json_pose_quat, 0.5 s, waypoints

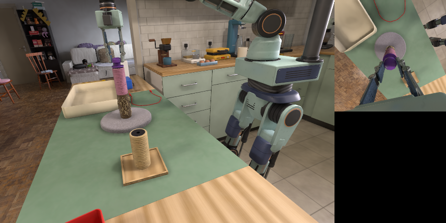R 688 -112 319, 0 1 -100, -99 16 0, 40. Base. Camera 627 730 409, -17 -90 -41, -98 21 -5
{"arm": {"position": [0.688, -0.112, 0.319], "rotation": [0.003, -0.649, 0.761, 0.001], "gripper": 0.040}, "base": [0.000, 0.000, 0.000]}

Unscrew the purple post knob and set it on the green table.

{"arm": {"position": [0.687, -0.112, 0.323], "rotation": [0.002, -0.954, 0.301, -0.004], "gripper": 0.028}}
